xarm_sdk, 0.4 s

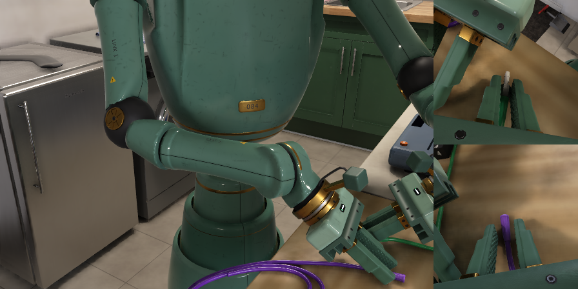R 562 57 15, 52 60 -60, 76 -65 0, 22. L 482 71 15, -28 -75 -60, -94 35 0, 13. Base. Camera 996 -324 454, -87 25 -42, 28 96 0
right.set_servo_cartesian([562.1, 56.8, 15.5, 179.8, -53.1, 49.4])
right.set_gripper_position(168)
left.set_servo_cartesian([481.7, 70.5, 15.3, -180.0, -53.3, -110.7])
left.set_gripper_position(101)
base.move(0.0, 0.0, 0.0)

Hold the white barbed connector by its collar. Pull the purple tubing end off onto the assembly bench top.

right.set_servo_cartesian([561.7, 56.6, 20.3, 179.8, -53.0, 49.3])
right.set_gripper_position(169)
left.set_servo_cartesian([481.4, 70.6, 19.7, -180.0, -53.2, -110.7])
left.set_gripper_position(204)
